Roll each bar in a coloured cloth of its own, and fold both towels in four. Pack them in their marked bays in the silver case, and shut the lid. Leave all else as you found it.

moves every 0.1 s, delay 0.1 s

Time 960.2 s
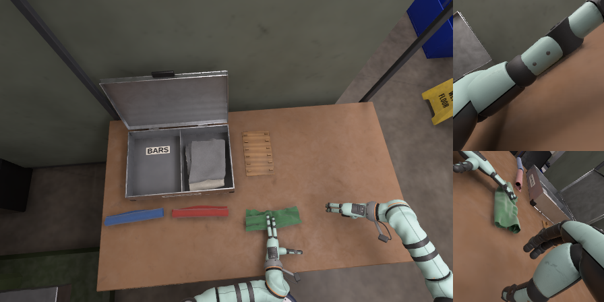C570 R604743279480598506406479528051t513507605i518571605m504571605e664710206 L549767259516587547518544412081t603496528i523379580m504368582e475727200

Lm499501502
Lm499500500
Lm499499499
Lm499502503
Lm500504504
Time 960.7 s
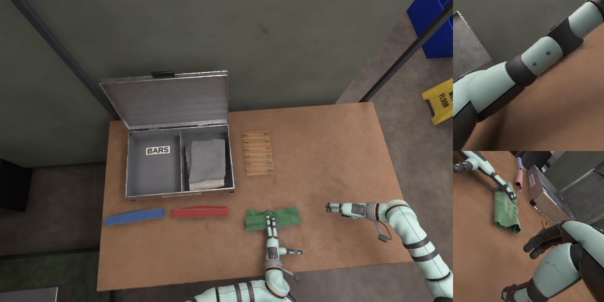C570 R604743280480598506406479528051t513507605i518571605m504571605e664710206 L549767259516587547518544412081t603496528i523379580m504367581e475727200

Lm500503504
Lm500503504
hold
hold
hold
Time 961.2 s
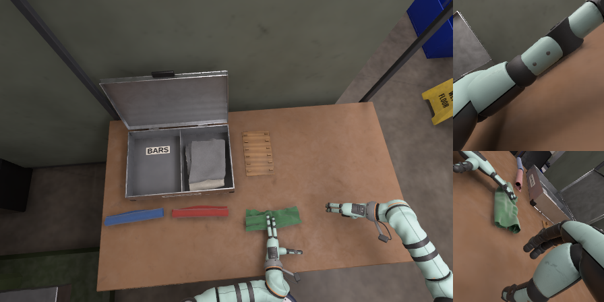C570 R604743279480598506406479528051t513507605i518571605m504571605e664710206 L549767259516587547518544412081t603496528i523379580m504368582e475727200

Lm500502503
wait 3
Lm499502502
hold
hold
Lm499500500
Lm499499498
hold
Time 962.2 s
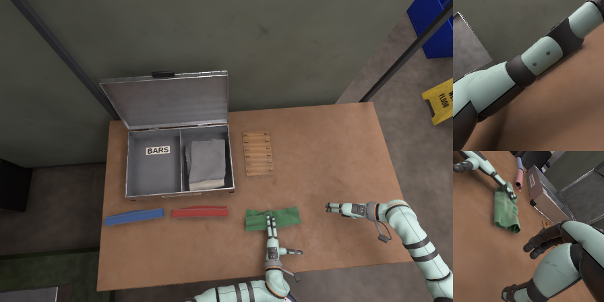C570 R604743279480598506406479528051t513507605i518571605m504571605e664710206 L549767259516587547518545412081t603496528i523380581m504368582e475727200

Lm499500500
hold
L499498499i500500501m500501501
L499496499m500502503
L499492500
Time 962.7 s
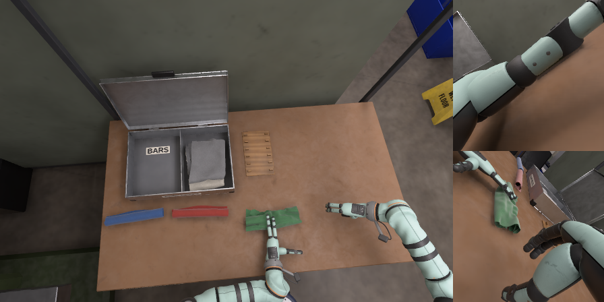C570 R604743279480598506406479528051t513507605i518571605m504571605e664710206 L549767259516587547518544412081t603496528i523379580m504367581e474727200

L499490503
L497493512m500501501
L495498521e502488510
L494501525m500501501e503486511
L494502526m500501501e504489509
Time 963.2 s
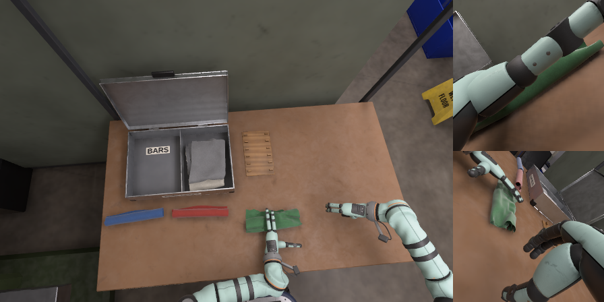C570 R604743279480598506406479528051t513507605i518571605m504571605e664710206 L548764266516587547519544412081t603496528i523379581m504370585e475724202

L495503519e504493506
L496505511
L498506504
L499507499
L500506496
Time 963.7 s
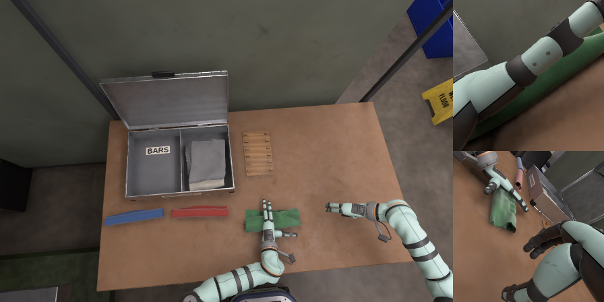C570 R604743279480598506406479528051t513507605i518571605m504571605e664710206 L546768274516587547518544412081t603496528i523379581m504371586e476721205

L500505492
L501505489
L501504487
L501503486
L501501485e497504496
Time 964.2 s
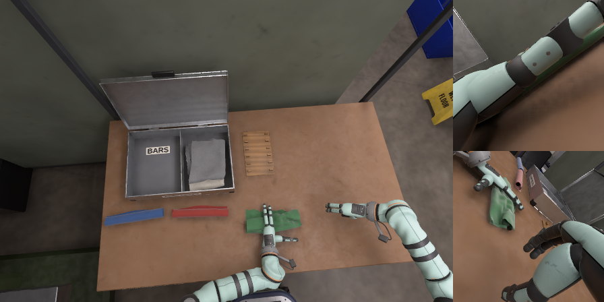C570 R604743279480598506406479528051t513507605i518571605m504571605e664711206 L547769269516587547518544412081t603496528i523379581m504371586e476724203

L501501484e498503496
L501500483m499501501e498505495
L501501484m499502502
L501501485m498503503
L501500484m499504504
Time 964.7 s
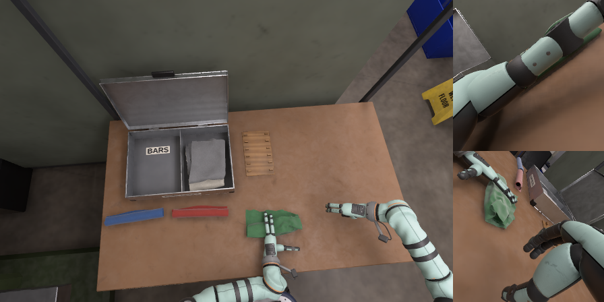C570 R604743279480598506406479528051t513507605i518571605m504571605e664710206 L548769261516587547518544412081t603496528i523379581m503370584e474726200

L500500484m499504505
L500500485m500503504
L501500485m501502503e499504496
L501500484e499504497
L500500484m502503503
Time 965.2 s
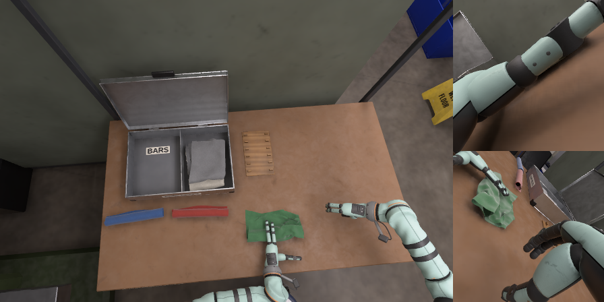C570 R604743279480598506406479528051t513507605i518571605m504571605e664710206 L548768253516587547518544412081t603496528i523379581m504371585e473730197

L501500485m501502503
L501499485m499502502
L500499486
L500499488m497502503
L500501491m496498498
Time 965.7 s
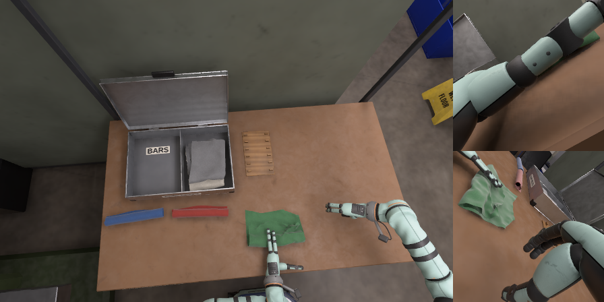C570 R604743279480598506406479528051t513507605i518571605m504571605e664710206 L549767246516587548518545412081t603496528i523379581m505369584e472733193

L500502494m495495493
L500501497m495496493
Lm499499499
Lm502502504
Lm502503505
L499499499m502504505
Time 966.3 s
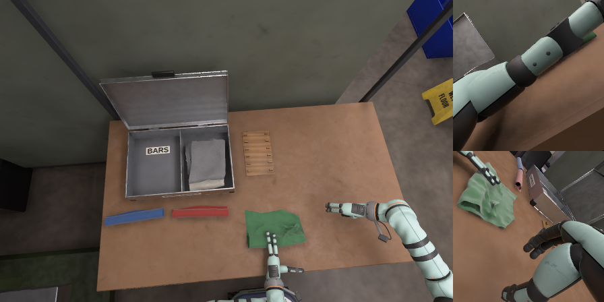C570 R604743280480598506406479528051t513507605i518571605m504571605e664710206 L549767244516587547518544412081t603496528i523379581m502366579e472735192

Lm501503504
Lm501504504
hold
hold
hold
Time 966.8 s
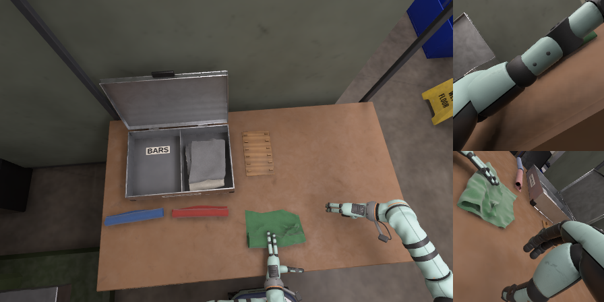C570 R604743280480598506406479528051t513507605i518571605m504571605e664710206 L549767244516587547518544412081t603496528i523379581m504370584e472735192

hold
hold
hold
hold
hold
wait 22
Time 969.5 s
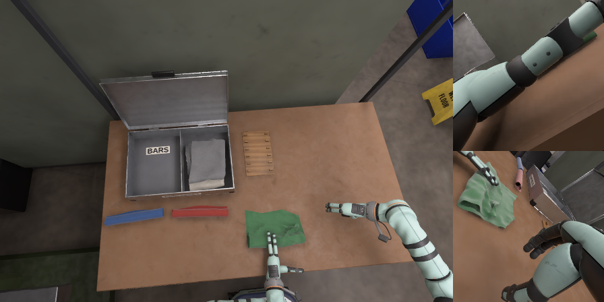C570 R604743279480598506406479528051t513507605i518571605m504571605e664710206 L549767244516587547518544412081t603496528i523379581m504371584e472735192

hold
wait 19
L499497499
L499495499e499496503
L499491499m499500501e499495504
L498486499500501500500
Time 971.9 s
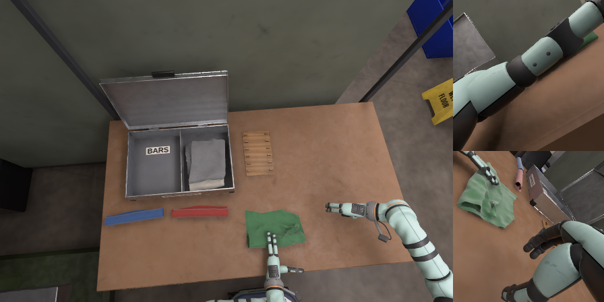C570 R604743280480598506406479528051t513507605i518571605m504571605e664710206 L549766244516587547518544412081t603496528i523379581m504371585e472734193

L493486500500504500500
L488488501499508500500
L483490501499512500500
L479492501499514500500e465463505
L477492501498514500500e465459503
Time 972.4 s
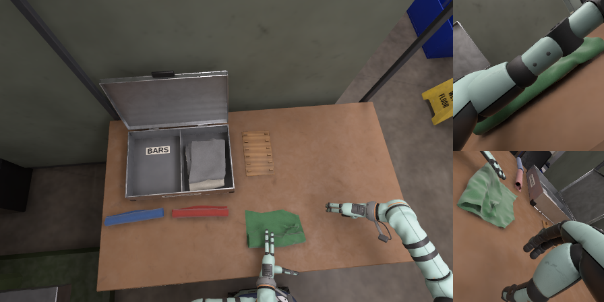C570 R604743280480598506406479528051t513507605i518571605m504571605e664710206 L543760244522588543505543410081t603496528i523379581m503371586e463726195

L477492501498515500500
L478493501498515500500
L478494502498515500500
L478495502498515500500
L478498501498515500500
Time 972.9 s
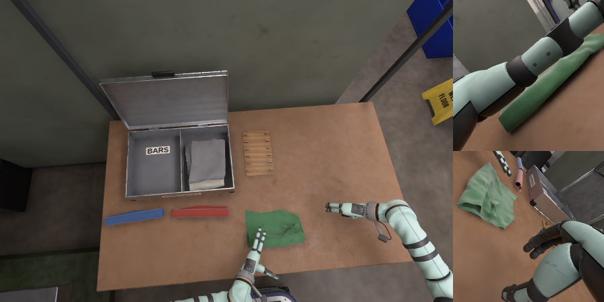C570 R604743279480598506406479528051t513507605i518571605m504571605e664710206 L532758245532589532479540411081t603496528i523379581m503371586e446706193

L478500500498515500500
L478501501499515500500
L478501501499515501500
L478501500498515501500
L479501500498515501500
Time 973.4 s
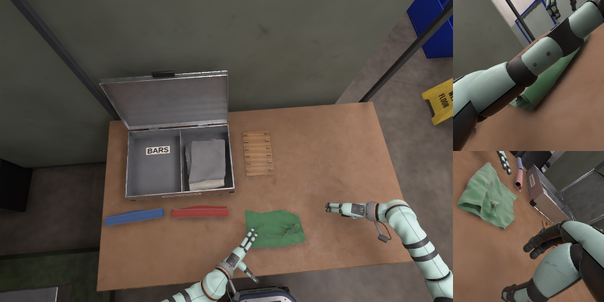C570 R604743279480598506406479528051t513507605i518571605m504571605e664710206 L520758246539590520454537419081t603496528i523379581m503371586e436694186

L479502500499515500500
L479502500499515500500
L479502500498515501500
L479501500498515501500
L480501500498515501500e501503501
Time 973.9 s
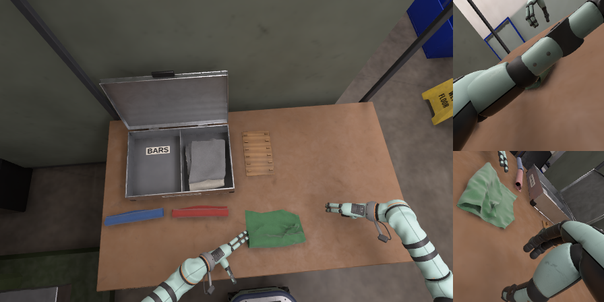C570 R604743279480598506406479528051t513507605i518571605m504571605e664710206 L508760246541591506432535435081t603496528i523379581m503371586e434690182

L483502501499515501500e503506504
L486503501499515501500
L489504501499515501500
L491504501499514502500
L492504501499514502500
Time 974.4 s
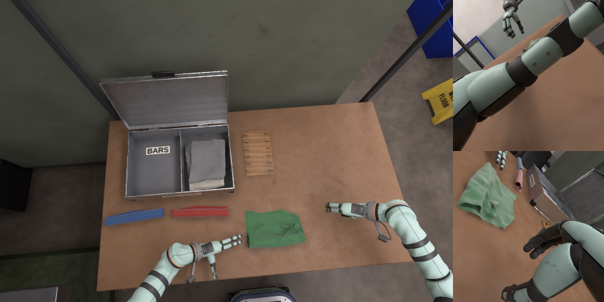C570 R604743279480598506406479528051t513507605i518571605m504571605e664710206 L500762246539592494417533455081t603496528i523379581m503371586e435692185

L493504501499515502500
L494504501499513502500
L495503500500511502500
L496501500500508501500
L498501500500504501500
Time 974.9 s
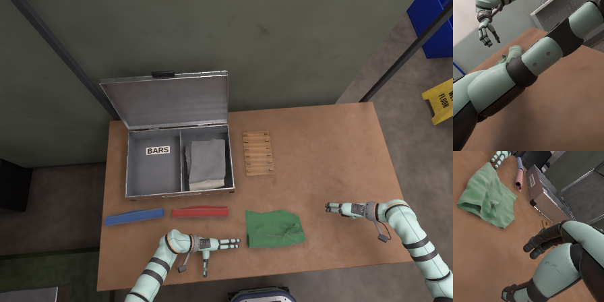C570 R604743280480598506406479528051t513507605i518571605m504571605e664710206 L496765247534593484407530477081t603496528i523379581m503371586e441694192

L499500499500502501500
hold
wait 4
L501499499
hold
hold
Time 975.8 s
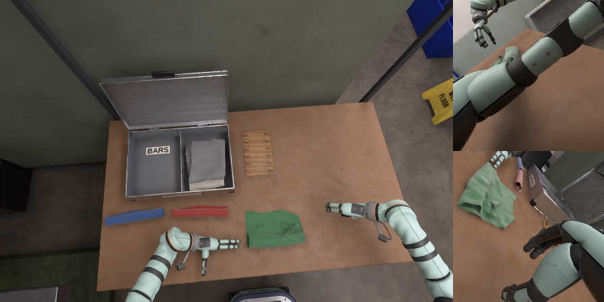C570 R604743279480598506406479528051t513507605i518571605m504571605e664710206 L495766247532593482406529481081t603496528i523379581m503371586e442694193

L500498499
hold
L501497499500500499500
L501495499
L501493499500499497500
L502489499501498495500
L504485499501498493500
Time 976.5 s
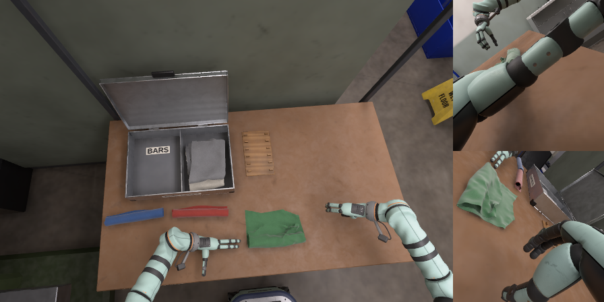C570 R604743280480598506406479528051t513507605i518571605m504571605e664710206 L495765247533593482406530481081t603496528i523379581m503371586e442694193

L505481500501497492500
L504481500501497492500
L504483499501498492500
L503487499501498494500
L502492499501499496500
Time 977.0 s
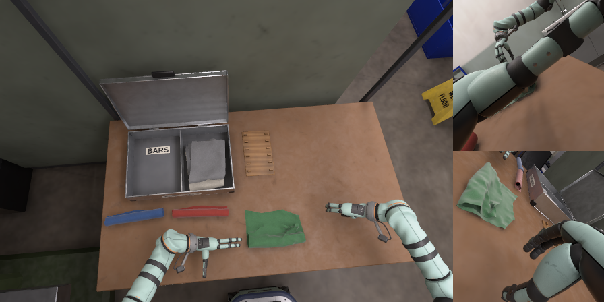C570 R604743279480598506406479528051t513507605i518571605m504571605e664710206 L498755247548587486413544477081t603496528i523379581m503371586e439694189

L501495499
L500497499500500499500
hold
hold
L501501499
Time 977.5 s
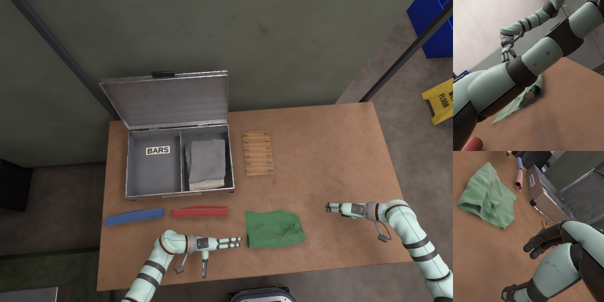C570 R604743280480598506406479528051t513507605i518571605m504571605e664710206 L498753248551585487415548477081t603496528i523379581m503371586e438694189

L501503499500500501500
L500506499501501502500
L500509499501502503500
L500513499501502504500
L500515500501502504500
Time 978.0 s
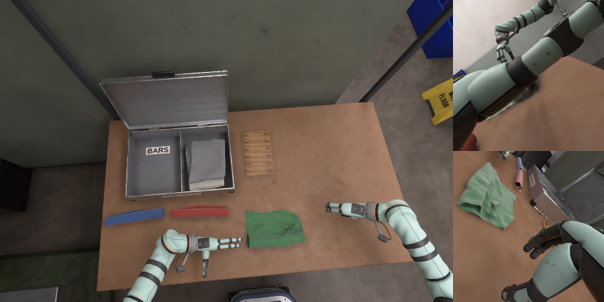C570 R604743279480598506406479528051t513507605i518571605m504571605e664710206 L499757248549586487414545478081t603496528i523379581m503371586e440695190

L500516499501502504500
L501515499501502504500
L503512499
L504508499
L505506500
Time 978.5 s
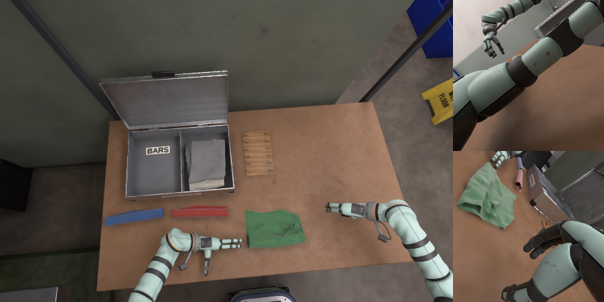C570 R604743280480598506406479528051t513507605i518571605m504571605e664710206 L499766248543589486410540482081t603496528i523379581m503371586e443699192

L504505500
L503503499
L502501499
hold
hold
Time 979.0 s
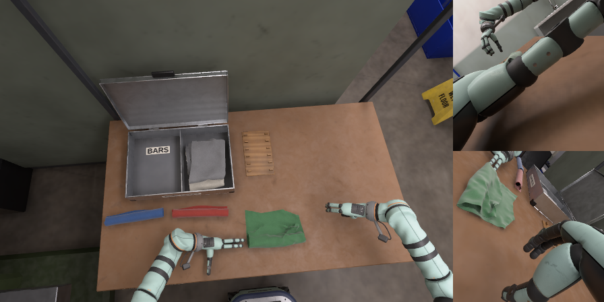C570 R604743280480598506406479528051t513507605i518571605m504571605e664710206 L501769248543589486410540482081t603496528i523379581m503371586e444701193

hold
L501498499
L502498499
L504498498
L506498498
L507497499
L508498500
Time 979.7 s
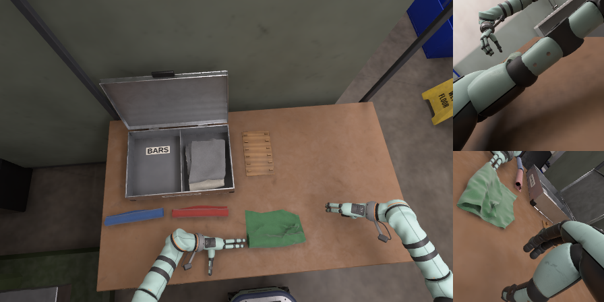C570 R604743279480598506406479528051t513507605i518571605m504571605e664710206 L502769248543589486410540482081t603496528i523379581m503371586e444701193

L508498500
L508498500
L509498499
L509499499
L508499500m501500500
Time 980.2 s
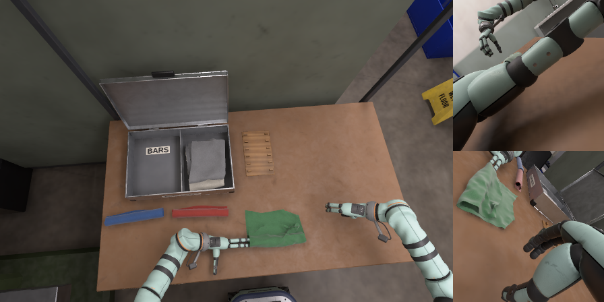C570 R604743280480598506406479528051t513507605i518571605m504571605e664710206 L507769248543589486410540482081t603496528i523379581m503371586e446701194

L507498500m501500499
L505498499m501499497
Lm500498496
L501499499
Lm499498498
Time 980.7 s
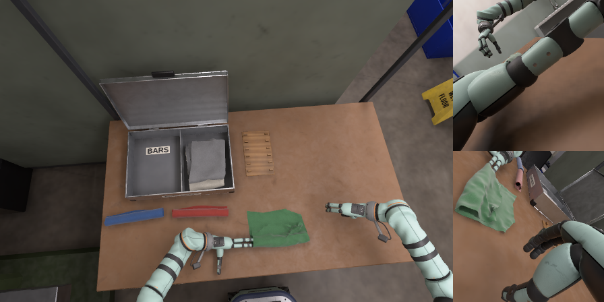C570 R604743280480598506406479528051t513507605i518571605m504571605e664710206 L510769249543589486410540482081t603496528i523379581m504371585e446702195

Lm499502504
Lm499505507
Lm499505507
Lm500503504
Lm500499499
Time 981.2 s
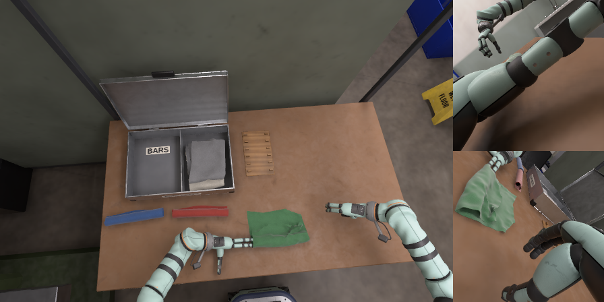C570 R604743279480598506406479528051t513507605i518571605m504571605e664710206 L510769249543589486410540482081t603496528i523379581m503374589e447702195

Lm501497497
L498498498m501496495
L496498498
L493498498m500497496
L491498498
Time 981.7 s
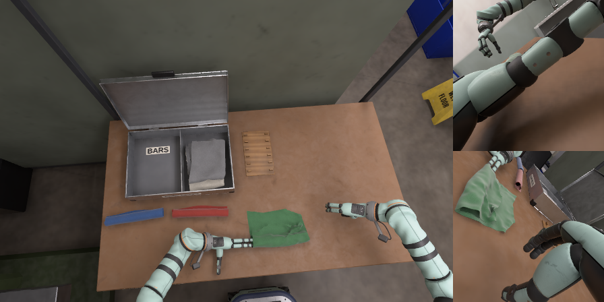C570 R604743280480598506406479528051t513507605i518571605m504571605e664710206 L509769248543589486410540482081t603496528i523379581m504372587e446702195

L489498498
L487497498m500497496
L486497498
L487496498
L487492498500500499500m500498497
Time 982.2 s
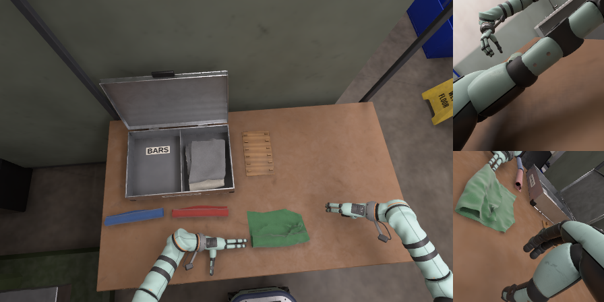C570 R604743280480598506406479528051t513507605i518571605m504571605e664710206 L503768248543589486410540482081t603496528i523379581m504371586e444701193

L487488498500499498500
L487484497499498497500
L487481497499498497500
L487480498499498497500
L488481498499498497500
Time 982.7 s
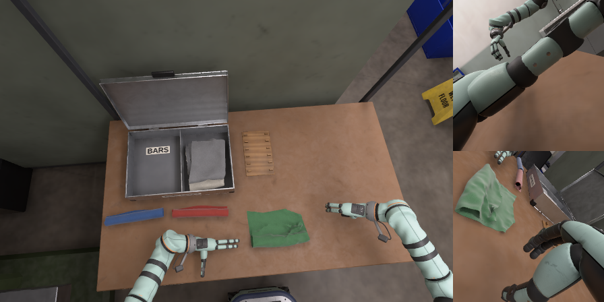C570 R604743279480598506406479528051t513507605i518571605m504571605e664710206 L495762247546588487412543479081t603496528i523379581m504372587e440697190

L490483498499499497500
L492486498500499497500
L495491499
L497495499
hold
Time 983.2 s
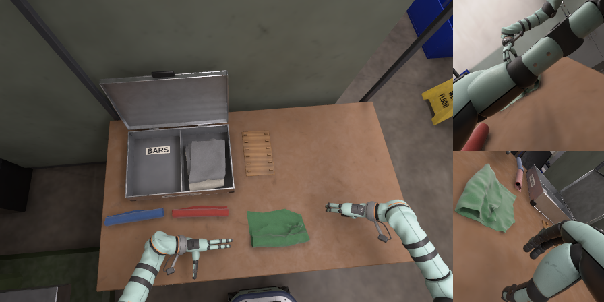C570 R604743279480598506406479528051t513507605i518571605m504571605e664710206 L490754247551585488415547477081t603496528i523379581m504372587e437694186

hold
R497498498500502500500t500498500i500502500m500502500 L501498498
R493498496500504499500t500493500i500507500m500508500
R487497493500508498500t500488500i500512500m500512500
R481496491499511498500
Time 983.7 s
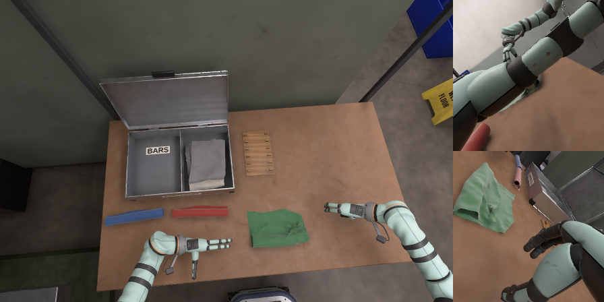C570 R603743279480598506407479530052t513507605i518572605m504572605e664710206 L490754247551585487415547477081t603496528i523379581m504372587e437694186

R477496489498514498500
R473496488498516497500
R472496488498516497500
R472496487498516498500
R471496487498517498500
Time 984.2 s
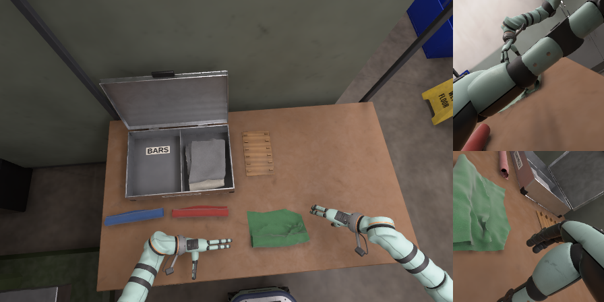C570 R589742274488599507418486555075t513495605i518583605m504583605e665707207 L490754247551585487415547477081t603496528i523379581m504372587e437694186

R472496488498517497500
R472497487498516498500
R473499487498516498500
R474500486498517499500
R475502485498517499500
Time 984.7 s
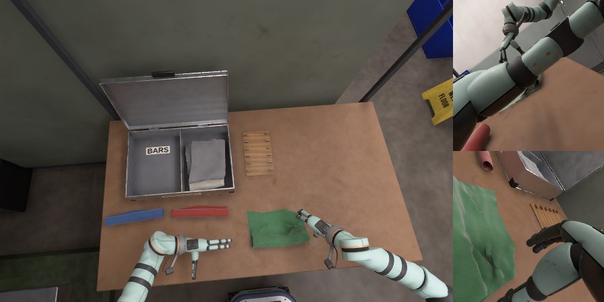C570 R574741267495600506439492579075t513495605i518583605m504583605e657708214 L490754247551585487415547477081t603496528i523379581m504372586e437694186

R476503486498517499500
R475503486498517499500
R475503485498517499500
R475503486498517500500
R476503486497517500500
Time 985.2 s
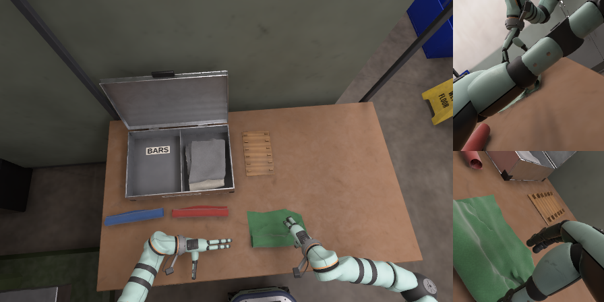C570 R560744259499600503468496595075t513495605i518583605m504583605e641712220 L490754247551585487415547477081t603496528i523379581m504371586e437694186

R478504486498516499500
R485506490499511499500
R492507495500506500500
R498509497500503500500
R500510498500502500500
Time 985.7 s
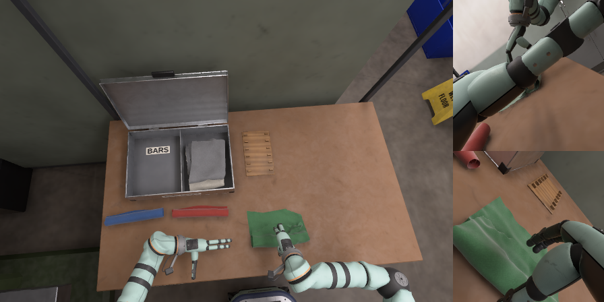C570 R549747254500600500492500600075t513495605i518583605m504583605e626714223 L490754247551585487415547477081t603496528i523379581m504371586e437694186

R500510499500502500500
R500510499
R500509499500501500500
R500507499
R500504499500501501500
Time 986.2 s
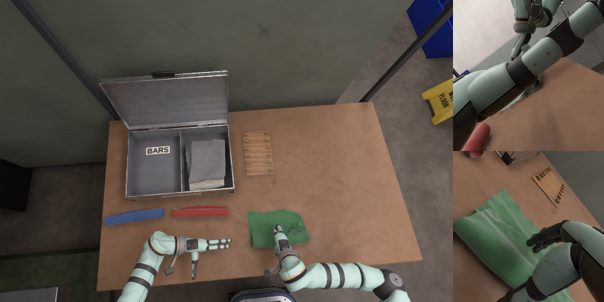C570 R549753254500600500494500600075t513495605i518583605m504583605e624718221 L490754247551585487415547477081t603496528i523379581m504371586e437694186

R501502499
R501500499
hold
hold
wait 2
R503498499
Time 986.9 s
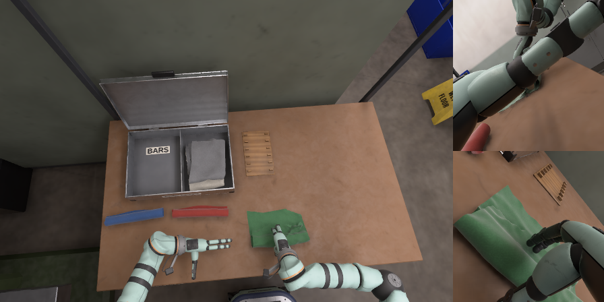C570 R549755254500600500496500600075t513495605i518583605m504583605e624719221 L490754247551585487415547477081t603496528i523379581m504371586e437694186

hold
hold
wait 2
R501499498
R501499495
R501498494
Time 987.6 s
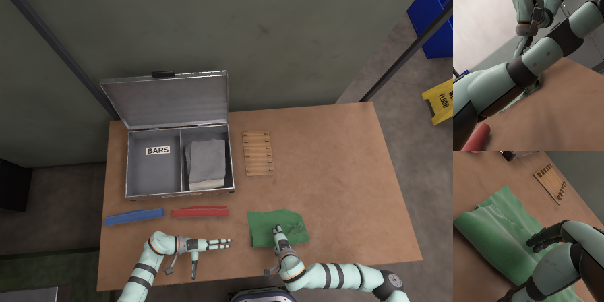C570 R549755254500600500496500600075t513495605i518583605m504583605e625719221 L490754247551585487415547477081t603496528i523379581m504371586e437694186

R501498493
R501499492
R501499491
R502498491
R501498492
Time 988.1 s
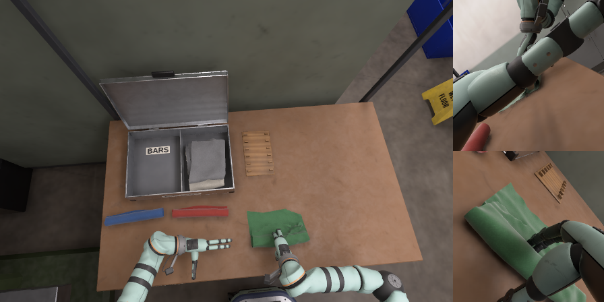C570 R549755250500600500496500600075t513495605i518583605m504583605e625720220 L490754247551585487415547477081t603496528i523379581m504370585e437694186

R501499492
R501499492
R501498494 Lm500499499
R501498496
R501499497
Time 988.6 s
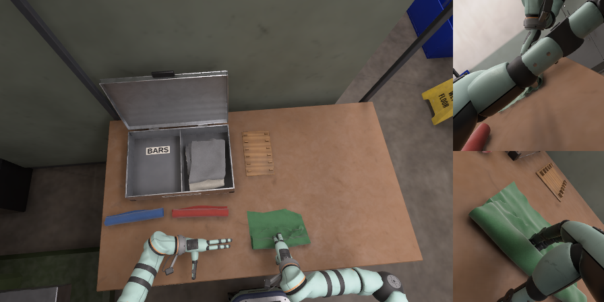C570 R549755246500600500496500600076t513495605i518583605m504583605e625721220 L490754247551585487415547477081t603496528i523379581m504370585e437694186

hold
Lm500501500
hold
Lm500501501
hold
